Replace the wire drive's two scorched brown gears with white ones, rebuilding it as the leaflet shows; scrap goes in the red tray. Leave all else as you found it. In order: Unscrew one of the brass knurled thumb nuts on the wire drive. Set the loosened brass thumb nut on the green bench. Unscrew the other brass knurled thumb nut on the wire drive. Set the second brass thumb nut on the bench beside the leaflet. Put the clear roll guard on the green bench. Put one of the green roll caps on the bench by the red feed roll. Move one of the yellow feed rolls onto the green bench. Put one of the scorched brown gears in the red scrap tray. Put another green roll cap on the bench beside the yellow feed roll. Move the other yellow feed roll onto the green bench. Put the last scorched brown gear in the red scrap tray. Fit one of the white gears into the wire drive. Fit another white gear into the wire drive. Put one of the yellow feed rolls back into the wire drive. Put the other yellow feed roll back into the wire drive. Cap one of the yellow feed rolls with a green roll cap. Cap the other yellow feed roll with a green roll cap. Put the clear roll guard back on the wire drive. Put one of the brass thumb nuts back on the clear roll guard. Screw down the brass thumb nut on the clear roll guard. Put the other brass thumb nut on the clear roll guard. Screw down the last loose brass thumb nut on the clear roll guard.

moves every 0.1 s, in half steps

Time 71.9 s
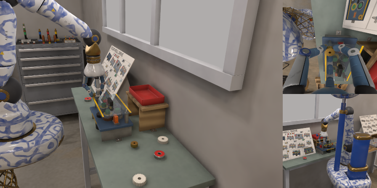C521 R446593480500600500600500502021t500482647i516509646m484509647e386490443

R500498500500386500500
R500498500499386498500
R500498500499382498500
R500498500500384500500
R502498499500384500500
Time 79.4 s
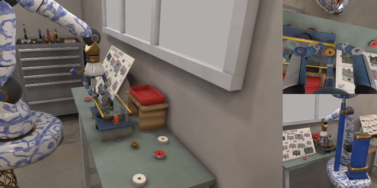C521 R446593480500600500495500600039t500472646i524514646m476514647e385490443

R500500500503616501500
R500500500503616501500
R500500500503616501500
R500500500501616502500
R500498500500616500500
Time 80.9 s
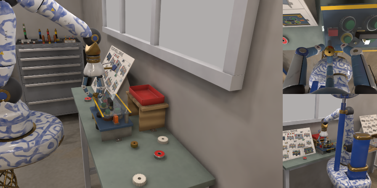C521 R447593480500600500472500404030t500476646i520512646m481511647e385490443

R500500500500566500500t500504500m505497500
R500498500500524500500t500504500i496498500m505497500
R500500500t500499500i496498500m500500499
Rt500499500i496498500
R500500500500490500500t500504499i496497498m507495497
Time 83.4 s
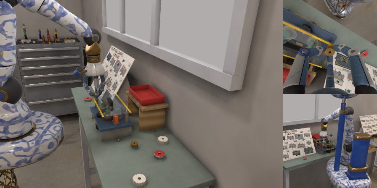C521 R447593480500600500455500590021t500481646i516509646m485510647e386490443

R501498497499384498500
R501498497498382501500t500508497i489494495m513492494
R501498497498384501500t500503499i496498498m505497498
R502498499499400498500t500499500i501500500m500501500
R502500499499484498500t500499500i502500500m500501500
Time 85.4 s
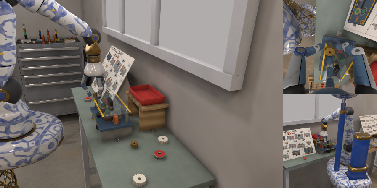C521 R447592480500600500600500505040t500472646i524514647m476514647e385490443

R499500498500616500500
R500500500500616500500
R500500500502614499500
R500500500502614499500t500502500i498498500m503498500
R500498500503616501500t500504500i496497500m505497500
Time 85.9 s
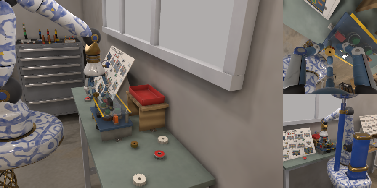C521 R446592480500600500538500408039t500473646i524514647m476514647e385490443

R500500500503616501500t500504500
R500500500500614500500t500504500i496498500m505497500
R500500500500608500500t500504500i496498500m505497500
R500500500500568500500t500504500i496498500m505497500
R500498500500522500500t500504500i496497500m505497500
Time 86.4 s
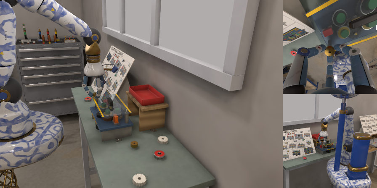C521 R446592480500600500447500415025t500479646i518510647m483510647e385490443

Rt500499500i496497500m500500499
R502500499t500501499i498499499m503498498
Rt500506497i493496496m509494495
Rt500509497i489494494m513492494
R500500500500472500500
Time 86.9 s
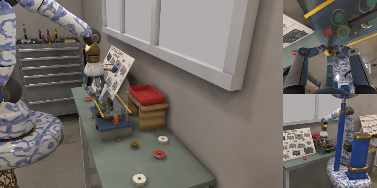C521 R447592480500600500445500416022t500480646i516509646m484510647e385490443

R500498500500426500500
R500498500500394500500t500508497i490493495m513493494
R500500500500384500500t500510496i489493494m515492493
R500500500500384500500t500511495i487492493m516491491
R500498500499384498500i486492492m517491491
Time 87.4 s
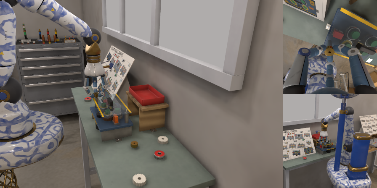C521 R447592480500600500525500403021t500481646i516509646m484509647e385490443

R500498500499384498500
R500500500500384500500
R500500500498386501500
R500498500499384498500
R499498498499384498500
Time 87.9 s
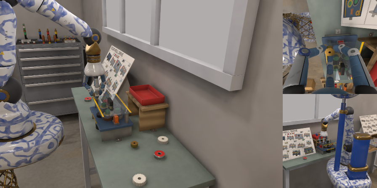C521 R447592480500600500600500491021t500481646i516509646m485509647e385490443

R499498498499384498500
R502500499498382501500
R501500497498382501500
R499498498499384498500
R499498498499386498500
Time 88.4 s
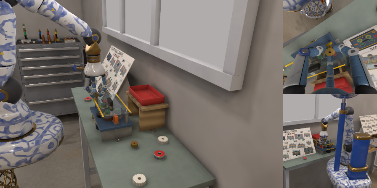C521 R447592480500600500552500586021t500481646i516509646m485510647e385490443

R501500497499384498500
R502498499497384499500
R501498497497384499500
R501500497500384500500
R502498499500384500500
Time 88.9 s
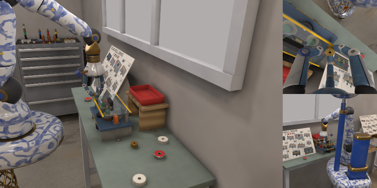C521 R447592480500600501445499584021t500482646i516509646m485510647e385490443

R502498499499384498500
R502500499499384498500t500505498i493495497m509495496
R501498497499384498500t500499500i499500500m501500500
R502498499499436498500i501500500m499500500
R502500499500532500500t500499500i502501500m499501500
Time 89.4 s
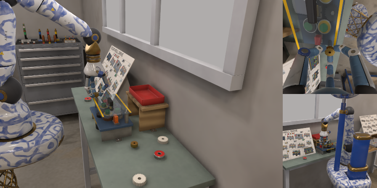C521 R447592480500600500400500504024t500480646i516511647m483511648e385490442

R500500500501596502500t500498499i502500499m499501499
R500500500500614500500t500497500i502501500m499501499
R500500500500618500500t500493500i506504500m493503499
R500500500503616501500t500494501
R500500500503616501500i505502500m495501500
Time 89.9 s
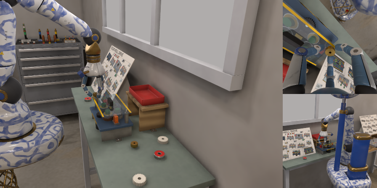C521 R447592480500600501452500588036t500474646i522513646m478514647e385490443

R500498500500616500500
R500498500501616502500
R500500500501616502500
R500500500501618502500
R500500500501616502500
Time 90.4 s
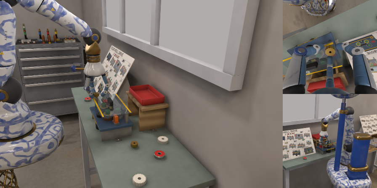C521 R447592480500600500559500581039t500473646i524514646m476514647e385490443

R500500500500614500500
R500500500500614500500
R500500500503616501500
R500500500503616501500
R500498500500616500500
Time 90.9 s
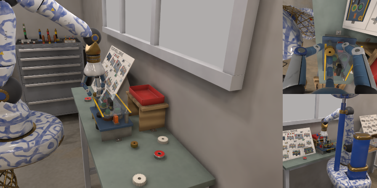C521 R447592480500600501599500483039t500473646i524514646m476514647e385490443

R500498500500616500500
R500500500503616501500
R499500498503616501500
R500500500500616500500t500505500i496498500m505498500
R500500500500616500500
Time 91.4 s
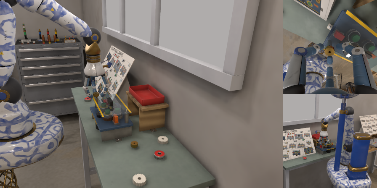C521 R447592480500600500527500404038t500474647i524513646m476514647e385490443

R500500500501614502500t500505500i496498500m505497500
R500498500501616502500t500505500i496498500m505497500
R500500500500590500500t500505500i496498500m504497500
R500500500500540500500t500505500i496498500m505497500
R500500500500510500500t500499500i496498500m500499500
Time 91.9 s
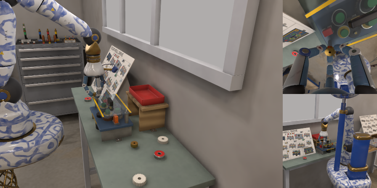C521 R447592480500600500446500416024t500481647i518510646m483510647e385490443

Ri496498500
Rt500506498i495497498m507496497
R500500500500472500500t500511496i490494495m513493494
R500500500499426498500i490494494m513493494
R501498497499394498500t500510496i490494494m513493494
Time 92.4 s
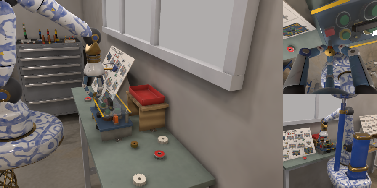C521 R447592480500600500460500408021t500481647i516509647m483510647e385490443

R501498497500386500500t500511495i489493493m514492492
R499500498500384500500t500512495i487492493m516492492
R499498498499384498500t500513494m516491491
R499498498499384498500
R502498499497384499500i486492492
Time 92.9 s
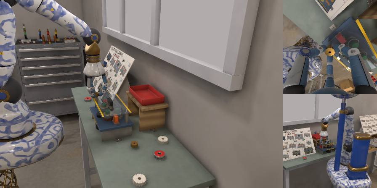C521 R447592480500600501572500431021t500481647i516509646m484509646e385490443

R502498499497384499500
R501498497499384498500
R501498497500384500500
R501498497497384499500
R502498499497384499500
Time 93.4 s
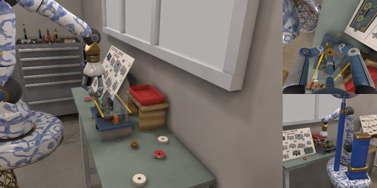C521 R447592480500600500594500535021t500482647i516509646m485509646e385490443

R502498499497384499500
R502498499500384500500
R501498497500384500500
R501498497499384498500
R500498500499384498500
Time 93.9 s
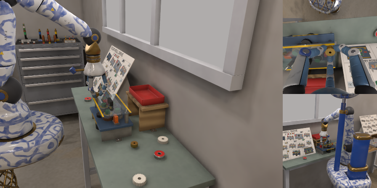C521 R447592480500600500510500600021t500482646i516510646m485510647e385490443

R500498500497384499500
R502498499497384499500
R502498499499384498500
R499498498499384498500
R499498498499382498500
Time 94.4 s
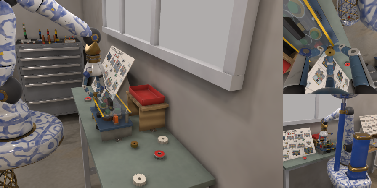C521 R447592480500600500415500552020t500482646i516509646m484510647e385490442

R500500500498382501500
R500500500498408501500
R502500499500450500500
R499498498500478500500
R499498498500486500500t500510495i488494494m514492493
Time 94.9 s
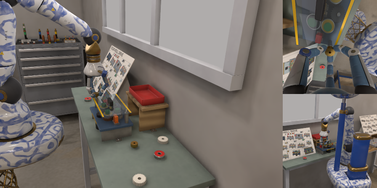C521 R447592480500600500401500485020t500482646i516509646m484510647e385490442

R501498497500486500500t501509497i490495496m512494495
R501500497500486500500
R500500500499488498500t501510496i489494495m514493493
R500500500499488498500t501511495i487493494m515491492
R499498498500486500500t501510495i489494494m514492493
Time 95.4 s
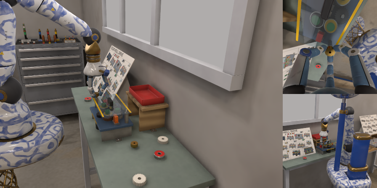C521 R447592480500600500404500472021t500482647i516510646m484510647e385490442

R499498498500486500500t501509496i490495495m512493494
R499500498500488500500m513493494
R500500500500488500500t501511495i488494494m515492492
R501500497500486500500t501512494i487493493m516491491
R499502498498486501500t501511495i488494494m514492492e509500492
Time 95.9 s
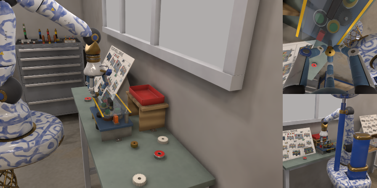C521 R447592480500600500408500460021t500482647i516510646m484510647e385490442

R499502498498486501500t501509496i490495495m513493494e515502483
R501502497498486501500t501511495i488494494m514492493e518502476
R499502498500488500500t501512494i487493493m516491492e520502472
R501498497500490500500t501513494m517491491e514502474
R501494497e506502484
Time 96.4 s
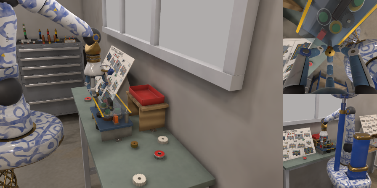C521 R447592480500600500414500449021t500482646i515510646m484510647e389490436

R499494498t501513494e501500494
hold
hold
hold
R500486500500504500500
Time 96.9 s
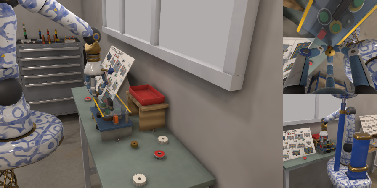C521 R447591480500600500414500449021t500482646i515510646m484510647e390490436

R498474504500514500500
R495482513500536500500t501511495i489494495m515492493
R491496523502558499500t501508496i491495496m512493494
R492504527502576499500t501509496i490494495m513493494
R490508531501584502500t501510495i488494494m514491493
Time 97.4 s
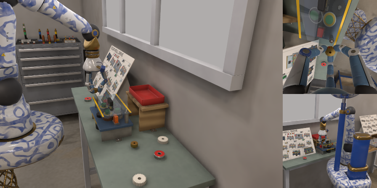C521 R445588485501600500400501497021t500483646i516510646m485511647e388490438

R489510534503586501500t501512495i486493493m515490492
R489510534502586499500t501512494i485493492m516490491
R488510532502586499500t501512494
R491512533503586501500t501512494
R489516534503586501500
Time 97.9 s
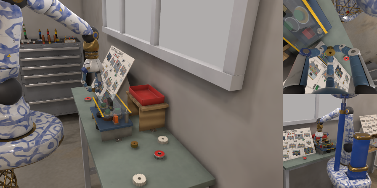C521 R442592495500600500430500572020t500483646i516510646m485511647e394491440

R489522534501586502500
R490534531501586502500
R491550530502580499500
R495570521502554499500
R498584511502526499500
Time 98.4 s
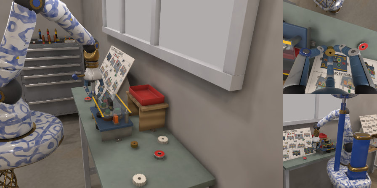C521 R440607502500600499489500599020t500483646i516510646m485511647e404495445

R499578503
R500562500502502499500
R499542498
R500526500t501509496i489494495m512492494
R499514498t500503499i496498499m504497499
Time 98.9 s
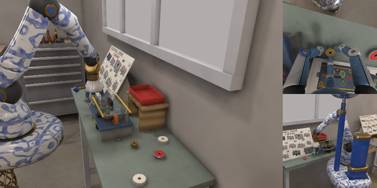C521 R440620503500600500491500600021t500483646i516510646m484511647e414500450

Rt500499500i501500500m499500500
R500500500t500499500i501501500m499501500
Rt500498499i502501499m499501499
Rt500498500i502501500m499501500
Rt500495500i504502500m495502500
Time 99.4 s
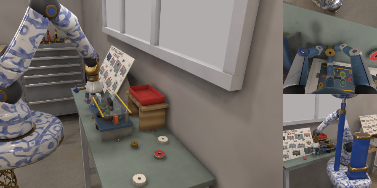C521 R440621503501600500491500600027t500480646i519512646m482512647e414500450

Rt500495500
Rt500496500m497501499
R500496500i501500500m499500499
R499482498
R501464497500502500500t500497500i503501500m497501500
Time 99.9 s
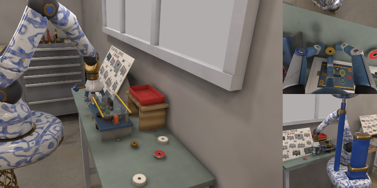C521 R440618502501600500491500600034t500475646i522513646m478513646e413500450

R502440496500508500500t500496500i504501500m496501500
R505420489500520500500
R513412477501548502500
R523416465501574502500
R528436459499586503500
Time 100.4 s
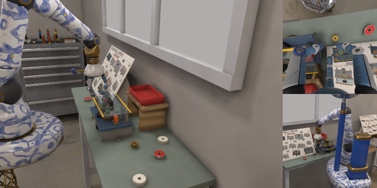C521 R443597496501600501534499594042t500471646i525514646m475514646e397492444

R528456459499588503500
R530468458500590500500
R527474458500590500500
R525480459500588500500
R528484459500588500500
